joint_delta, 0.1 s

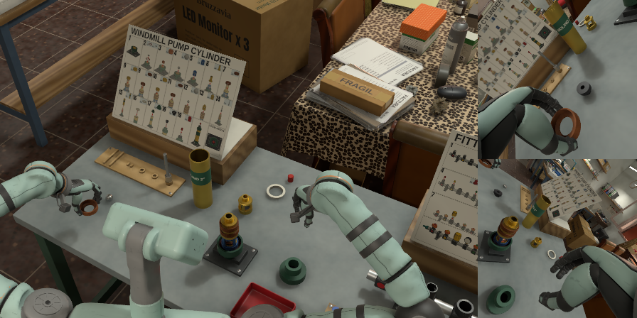R joints 111 117 -49 125 144 -94 52, 419 -302 240, 0 0 -100, 94 35 0, 33, tips 13 17 104, 20 62 106, 5 62 105. L joints 98 102 -67 120 116 -63 31, 528 277 97, 1 1 -100, -85 53 0, 44, tips 12 -11 105, 20 -67 105, 5 -67 105. Torso joints 100. Base. Camera -414 -245 1214, 72 8 -69, 10 -100 -1

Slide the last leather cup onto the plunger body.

R500501499500500501499501t500500500 L562430513534477427655485t501489499i499506500m500505499 B500500500
